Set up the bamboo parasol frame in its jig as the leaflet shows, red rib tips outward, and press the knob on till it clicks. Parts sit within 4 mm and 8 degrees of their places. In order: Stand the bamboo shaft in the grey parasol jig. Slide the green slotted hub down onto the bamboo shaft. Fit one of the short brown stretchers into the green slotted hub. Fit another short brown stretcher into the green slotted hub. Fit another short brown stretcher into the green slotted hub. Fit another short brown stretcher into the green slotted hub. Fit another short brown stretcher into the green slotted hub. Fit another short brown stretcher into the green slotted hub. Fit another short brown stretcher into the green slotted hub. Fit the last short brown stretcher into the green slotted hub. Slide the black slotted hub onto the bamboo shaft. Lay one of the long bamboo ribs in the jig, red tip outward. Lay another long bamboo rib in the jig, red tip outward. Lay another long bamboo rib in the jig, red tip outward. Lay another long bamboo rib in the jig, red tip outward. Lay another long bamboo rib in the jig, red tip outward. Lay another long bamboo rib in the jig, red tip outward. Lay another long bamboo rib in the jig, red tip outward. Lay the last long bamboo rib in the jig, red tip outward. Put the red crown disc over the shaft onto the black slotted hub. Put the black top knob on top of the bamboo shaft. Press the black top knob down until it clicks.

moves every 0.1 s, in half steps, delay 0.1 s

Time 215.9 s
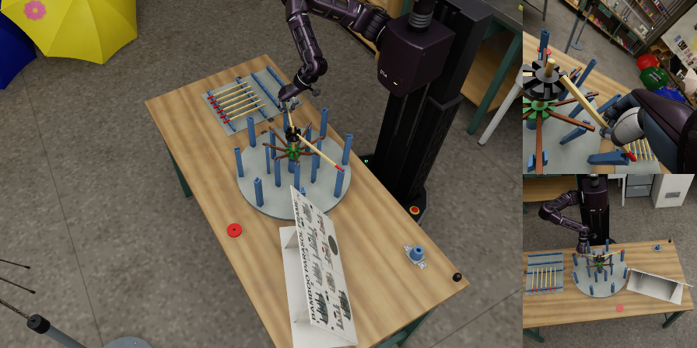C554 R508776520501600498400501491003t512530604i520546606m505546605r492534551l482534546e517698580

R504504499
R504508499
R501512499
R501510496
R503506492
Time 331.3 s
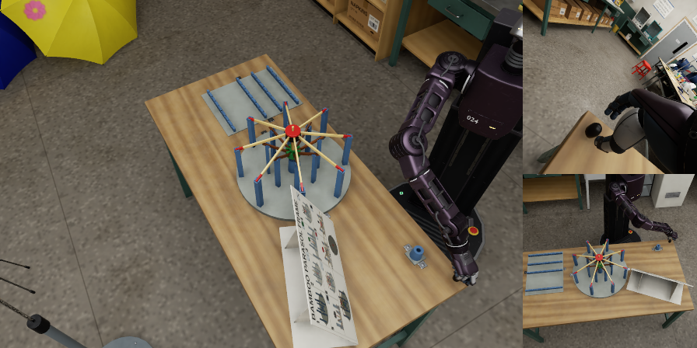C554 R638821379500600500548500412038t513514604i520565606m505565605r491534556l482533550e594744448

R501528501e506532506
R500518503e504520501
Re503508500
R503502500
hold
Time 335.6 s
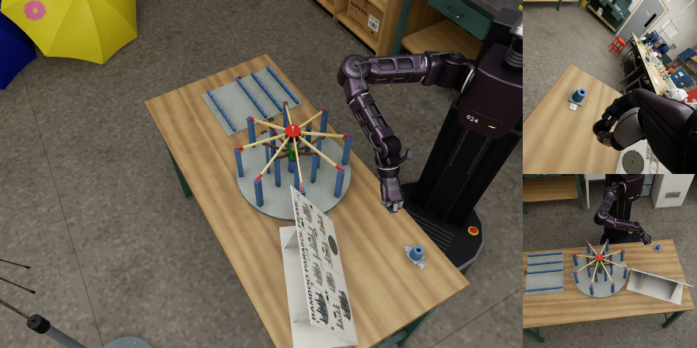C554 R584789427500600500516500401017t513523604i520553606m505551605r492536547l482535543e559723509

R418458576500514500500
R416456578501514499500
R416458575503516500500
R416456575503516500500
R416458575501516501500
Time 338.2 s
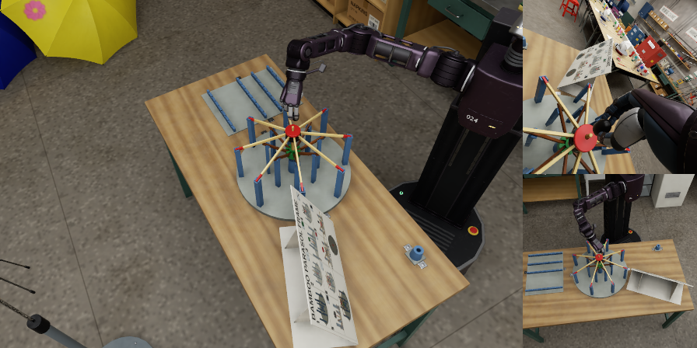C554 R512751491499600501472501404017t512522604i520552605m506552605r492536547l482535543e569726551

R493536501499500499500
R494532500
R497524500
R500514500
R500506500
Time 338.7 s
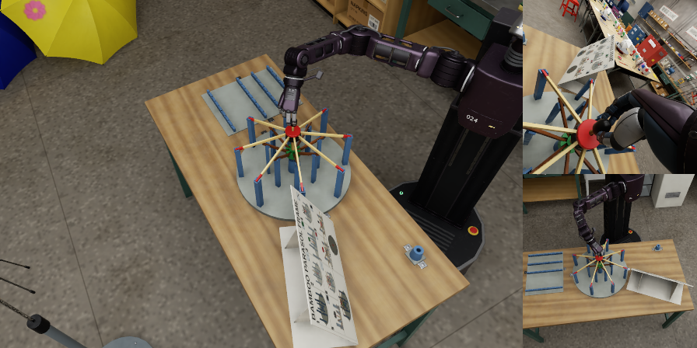C554 R511759491500600501472500404017t513522604i520552605m506552605r492536547l482535543e569727551

hold
R501500499
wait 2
R501504499
R501510499
R501514499
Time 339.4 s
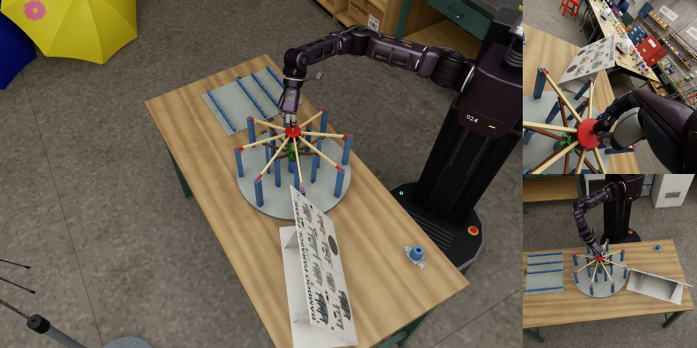C554 R510760491499600500472500404017t513522604i520552605m506552605r492536547l482535543e569727551

R501514499
R501510499
R501508499
hold
hold
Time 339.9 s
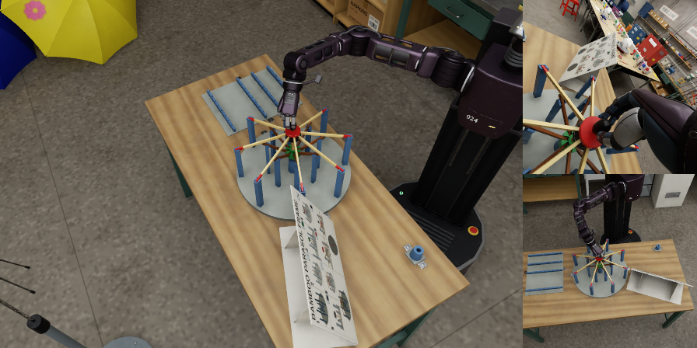C554 R510763491499600500472500404017t513522604i520552605m506552605r492536547l482535543e569728551

hold
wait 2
R504504499
R504508499500500503500
R503510500
R501506499
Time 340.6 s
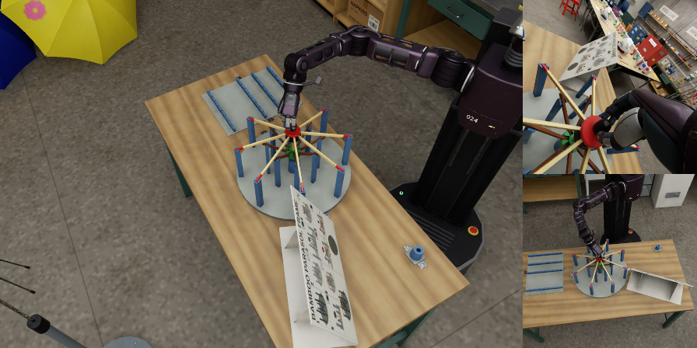C554 R510764491498600500472500404017t513522604i520552605m506552605r492536547l482535543e569728551

hold
hold
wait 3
Rt500505499i499497499m500499500
Rt499500500i500499500m500499500
Rt500498500i500502500m500502500
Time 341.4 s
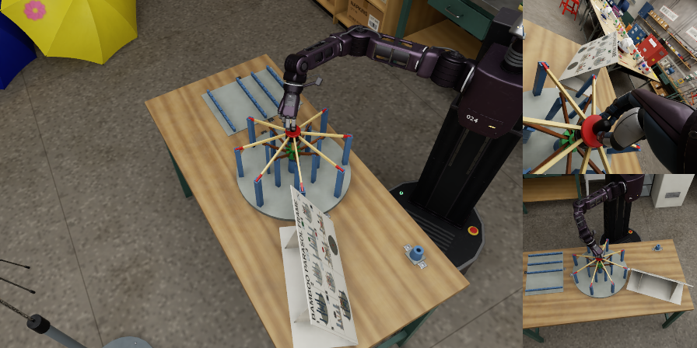C554 R510765491498600500472500404018t513522604i520553606m506552605r492536547l482535543e569728552

Rt500496500i500504500m500504500
Rt501495500i500508500m500508500r500500501l500500501
Rt500497500i500506500r500499504l500498504
Rt500501500r500499503l500499503
Rt500502500r500499505l501498504
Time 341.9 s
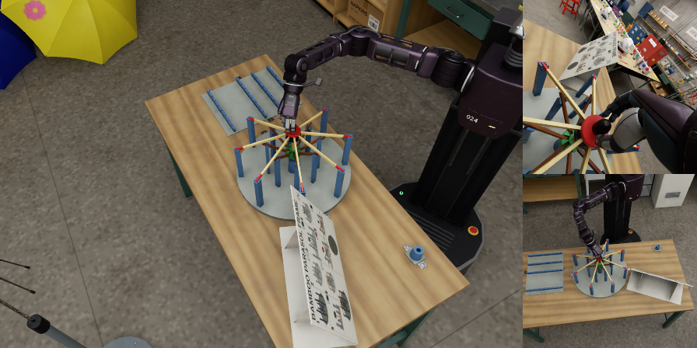C554 R510765491498600500472500404030t513517604i521560606m506559605r492535550l482534545e569728552

R503494500l500500502
R506486500501500499500l500500502
R507476501500500497500t500505500i499494500m500495500r500499503l500500503
R506472500
R503476500t500505500m500495500
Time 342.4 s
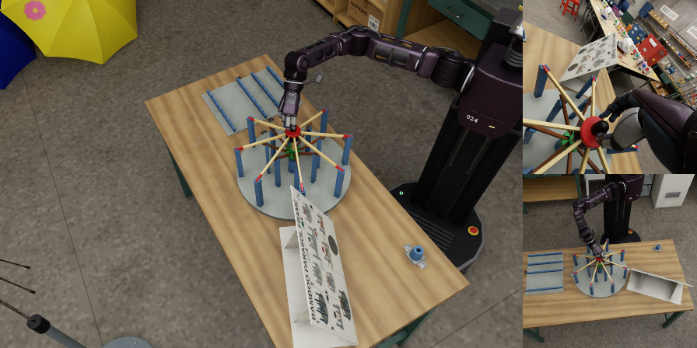C554 R511762492500600500472500404024t513521604i520558606m506558605r492534555l482533549e569728552

Rt500510497i499494498m499495498r500500499l501500499
Rt499501500i500499500m500499500r499500500l501500500
hold
Rt500500501i501497500m500497501r500500501
Ri500495500
Rt500504500i500495500m500495500
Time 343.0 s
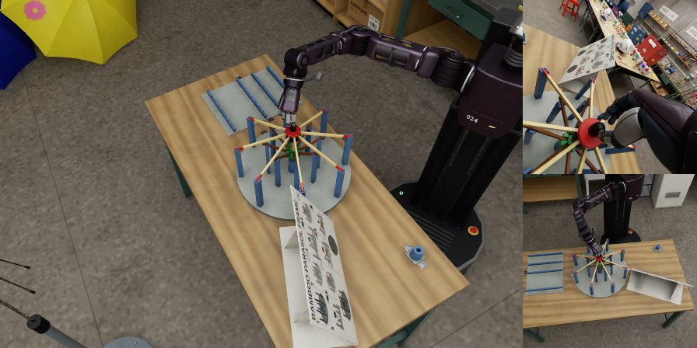C554 R511760492500600500472500404015t512525604i520553605m506553605r491533556l482533550e569727551

Rt500504500i500497500m500496500
Rt500504500i500498500
Rt501509497i499495498m500495498r500500499l500500499
Rt500501500i500499500m500499500l500499500
Rt501507497i499496498m500496498l500500499
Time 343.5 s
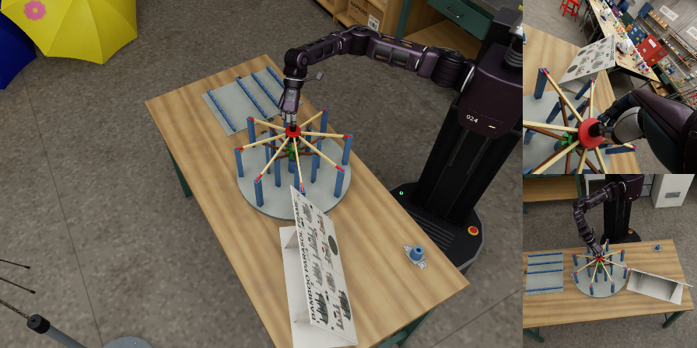C554 R511760492500600500472500404001t513532604i520546605m505547605r492534556l482533550e569727551

R503502497t501514494i499493497m499493496r500500498l500500498
R503508497t499500500i501500500m500499500r500501500l500501500
R501514499t500498501i500501501r500501498l500500498
R503516500t500497501m500502501
R503516500t499495502i500502501m500504502r500500501l500500501
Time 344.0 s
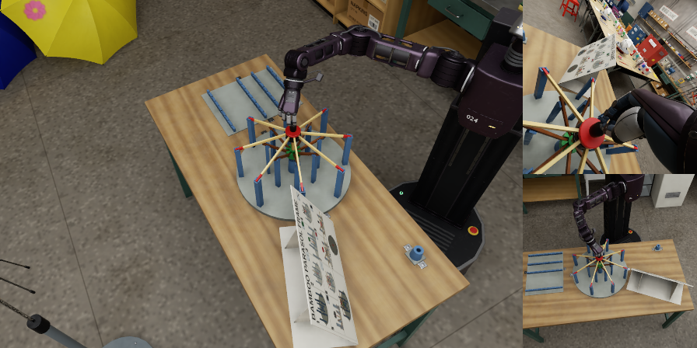C554 R511761491500600500472500404000t513536603i520545605m505544604r492534554l482533549e569728551

R500522500t499494503m500505502
R499524501t499493503
Rt499492503m501505502l500500501
Rt499490503m501505503
Rt499488504m501505503
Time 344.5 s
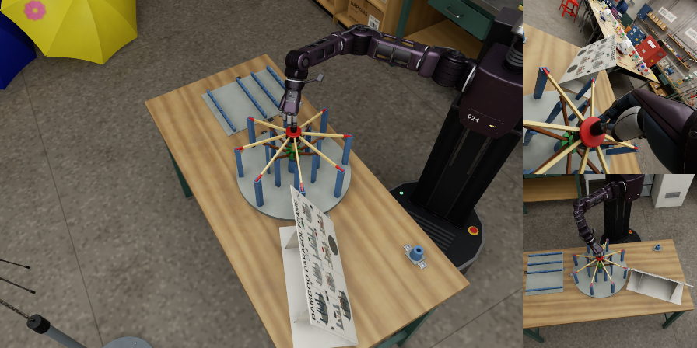C554 R511761491499600499472499404000t513537603i520547606m505545604r492534555l482533550e569728552

Rt498487504m500506503
R499520499t498486504
R499512499t499489502
R500500500t500494500i500503500m501511505
R503494500t501502498m501512505
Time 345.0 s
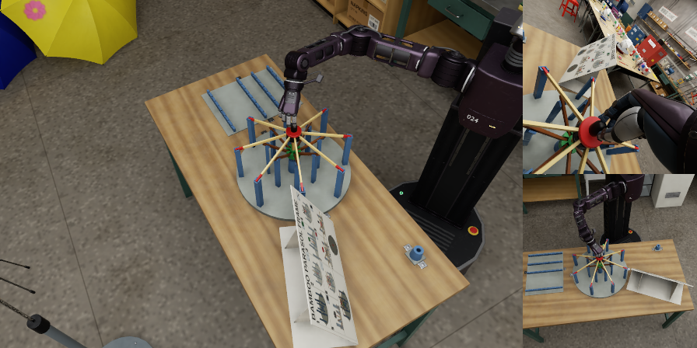C554 R511762491499600500472500404010t512523607i520547605m505545603r492534555l482533550e569728551

R501488499i500504500m501513504
Rt501494499i500513500m500511499
R504492499t500492499i500511500m500506498
R504498499
Rm500500499
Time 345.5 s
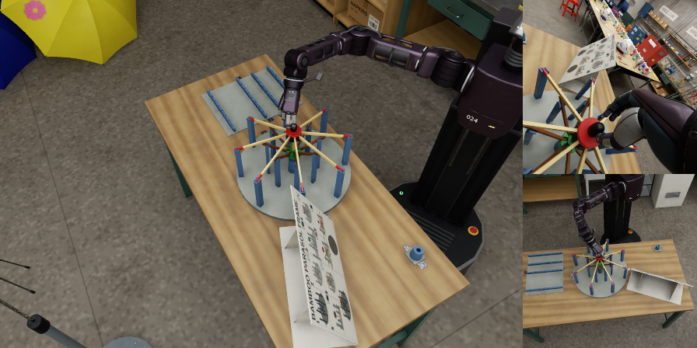C554 R511760491500600500472500404030t512519605i520560605m506562606r492534555l482533550e569727551

hold
Rt500499500i500501500m500501499
R503508500
R503518500
R501524499
R501522499t501501500i500499500
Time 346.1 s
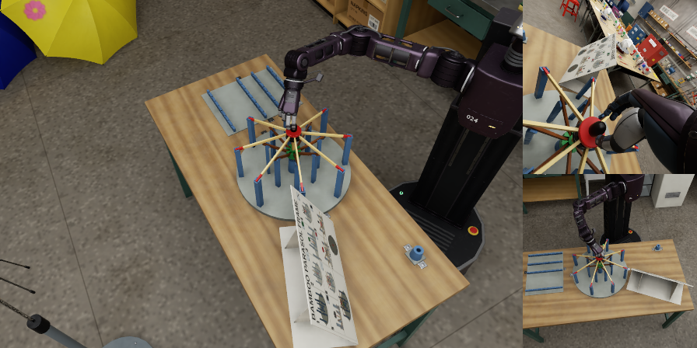C554 R511762492500600500472500404033t512517604i520562605m506563605r492534555l482533550e569728552

R501514499m500499500
R503508500
hold
hold
hold
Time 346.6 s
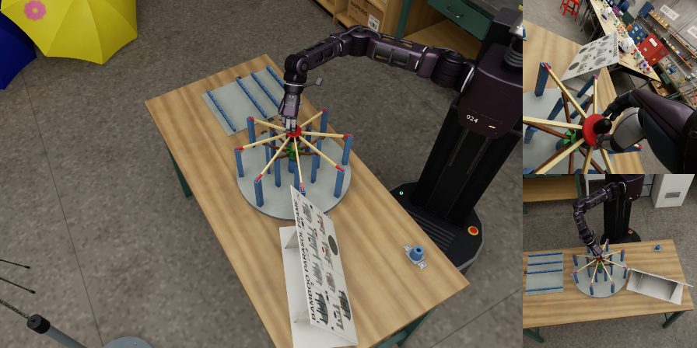C554 R511765492500600500472500404031t513517604i520561605m506562605r492534555l482533550e569728552

Rt500505500i500494500m500496500
hold
Ri500494500m500496500
Rt500504500i500494500m500496500
Rt500504500i500498500m500496501
Rt500499500m500496501
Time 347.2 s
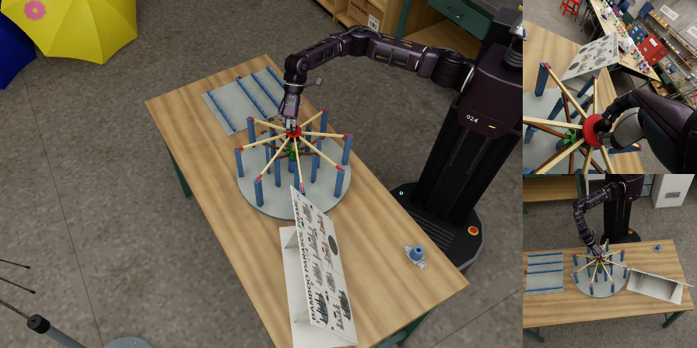C554 R511765492500600500472500404021t513522605i520555606m506557605r492534555l482533550e569728552

Ri499500499m500495500
Rm500494499
Rt500504499i500497499m500498499
Rt500509498i500495499m499497498r500500499l501500499
Rr500500497l501500498
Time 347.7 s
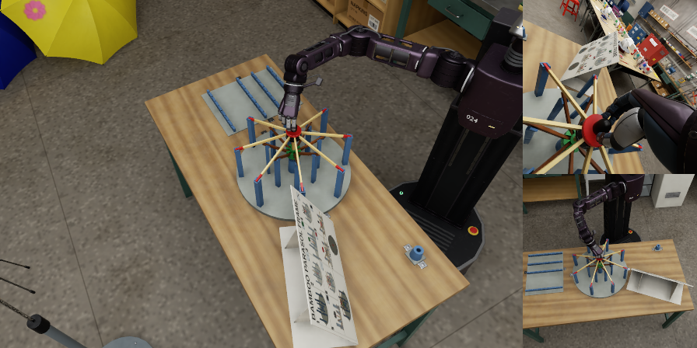C554 R511765491500600500472500404019t513521604i520554605m506552605r492534555l482533550e569728552

Rt501509498i499495499m500496498
Rt501510498i499494499l500500498
Rt501511498r500500498l500500498
Ri499493498r500500498
Rr500500498l500500498
Rr500500498
hold
R501498499r500500498l500501498
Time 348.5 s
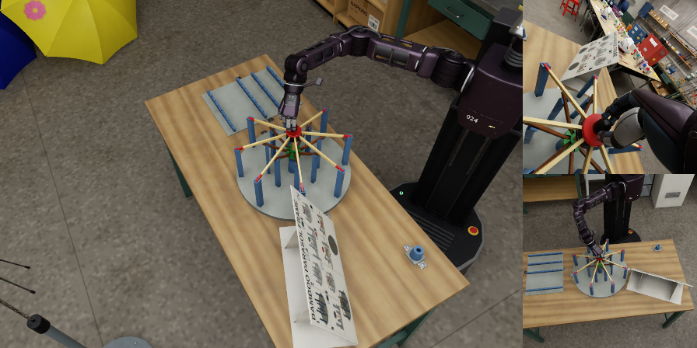C554 R511765492500600500472500404017t513523605i520553605m506551605r492534550l482533545e569728552

R501496499
R501494499
R503492497r499501499l500501499
hold
hold
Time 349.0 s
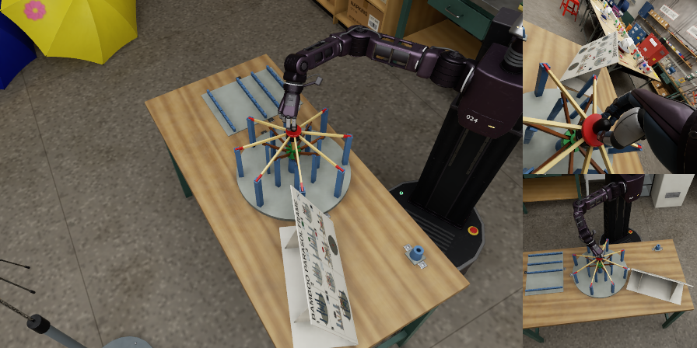C554 R511765491500600500472500404017t513523605i520553605m506551605r492534548l482535543e569728552

hold
R503500500m500497499r500501499
R503502500
R503504500
Rt501508498i499494498m500498499
Rt500503500i500498500m500499500
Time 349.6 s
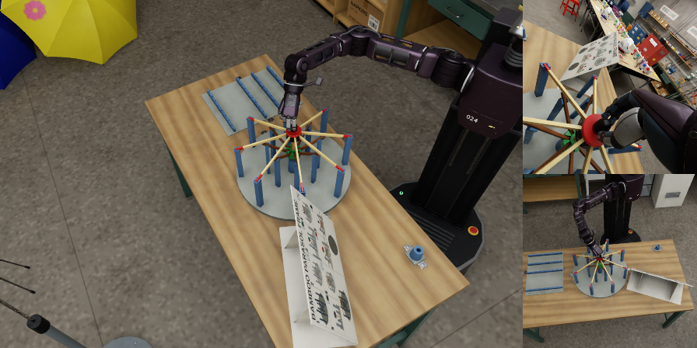C554 R511765491500600500472500404017t513523605i521553605m506551605r491536547l482535543e569728552

Rt500499500i500501500m500501500
Rt500497500i500503500m500503500
Rt500495500i500505500m500505500
Rt500491500i499510500m500513500r500498502l501498502
Rt500494499m500510500r500499505l500499502
Ri499505499r500499504l500499505
Rr500500503l500499504
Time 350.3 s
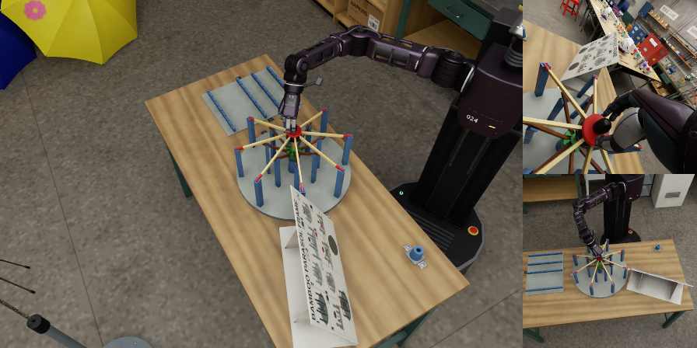C554 R511765491500600500472500404036t512515605i520563606m506563605r492534549l482534544e569728552

Rl500500502
Rr500500502l500500501
Ri500499500l500500501
Rr500500502l501499502
Rr500500502l501500501
Rl501500501
Rr500500501
R501486499r500500501
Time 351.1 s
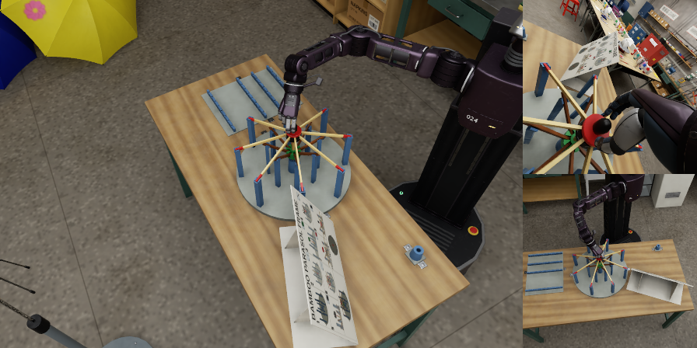C554 R511765491500600500472500404037t512514604i520564605m506564605r492534555l482533550e569728552

R501464499
R508436500t500493500i500508500m500508500
R523416503
R535422507
R544450510
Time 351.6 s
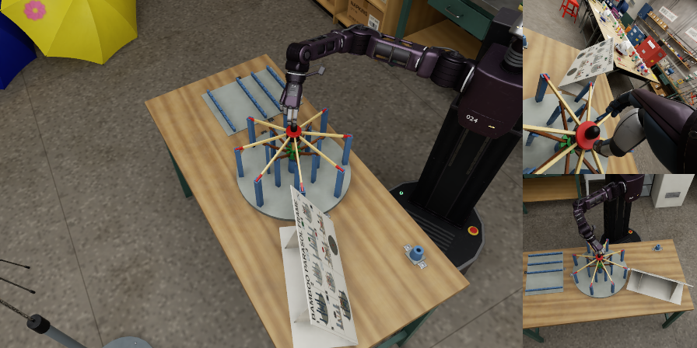C554 R513752492499600500472500404050t512508604i520571605m506571605r492534555l482533550e569727552

R547474513
R548484511
R551486511
R561482513
R574478517
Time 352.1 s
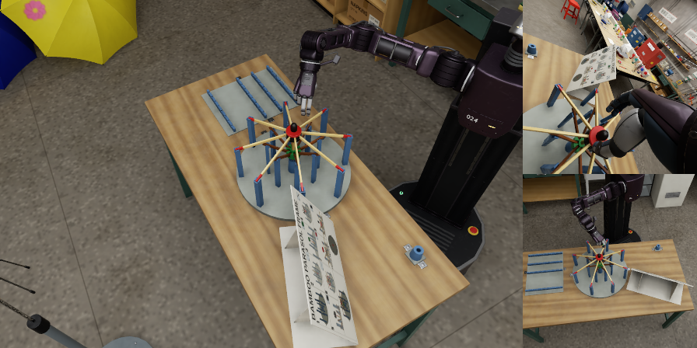C554 R525746495499600500472500404052t512507604i520571605m506572605r492534555l482533550e573729558

R574480517
R562484514
R541490507
R524494504
R513496501
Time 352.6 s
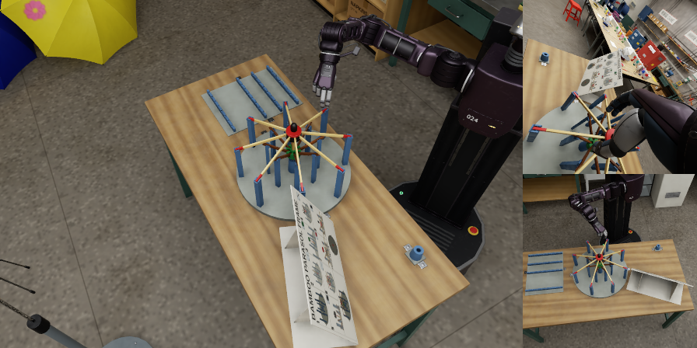C554 R539742499499600500472500404052t512507604i520571605m506572605r492534555l482533550e580729566

hold
hold
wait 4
R501500496
hold
hold
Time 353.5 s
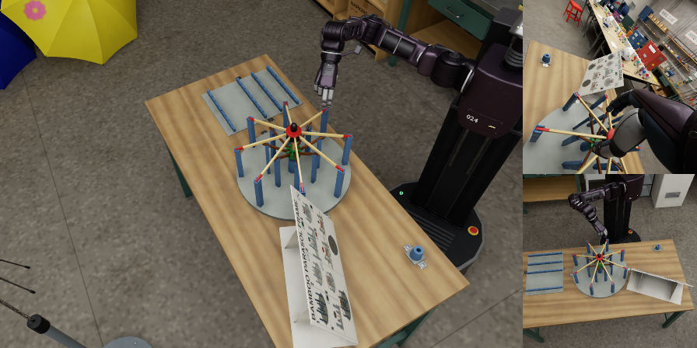C554 R540742499500600500472500404052t512507604i520571605m506572605r492534555l482533550e581729567

hold
Re504494501
hold
hold
hold
hold
